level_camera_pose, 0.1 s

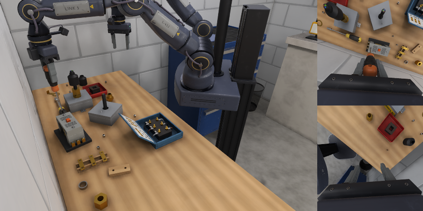R -201 348 1149, 0 100 0, -98 0 18, 62. L -384 326 708, 0 100 1, 74 1 -67, 32. Base. Camera 1425, 0 53 85, 100 0 0
R450587537500600500402500518062 L404581427500600501574501433032 B500500500

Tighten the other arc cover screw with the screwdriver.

L404581427499600500597501475000
